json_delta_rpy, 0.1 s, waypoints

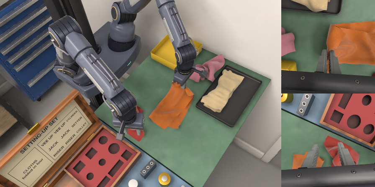R 518 -291 172, 0 0 -100, -87 -50 0, 42. L 534 61 92, 0 0 -100, 1 -100 0, 4. Camera 889 -548 1091, -41 38 -83, 78 62 -10

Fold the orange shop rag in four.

{"right": {"position": {"x": 0.3, "y": -0.8, "z": -0.4}}, "left": {"position": {"x": 0.3, "y": 12.8, "z": -9.2}, "rotation": {"roll": -0.1, "pitch": 0.0, "yaw": 2.6}, "grip": 0.00}}
